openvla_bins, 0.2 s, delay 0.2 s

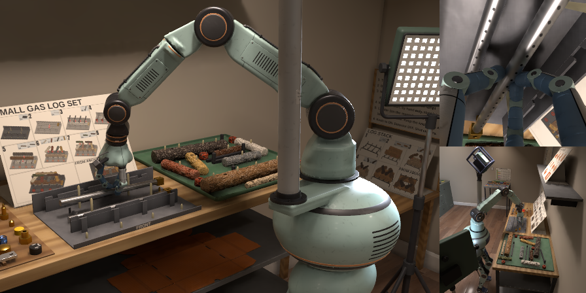R -310 122 1540, -12 90 42, -59 -40 70, 10, tips 0 -19 146, 6 8 142, -5 8 143. Base. Camera 636, 3 -95 -30

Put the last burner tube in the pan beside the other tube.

128 128 130 138 128 130 0 128 128 128 128 128 128 128 128 128 128 128 128
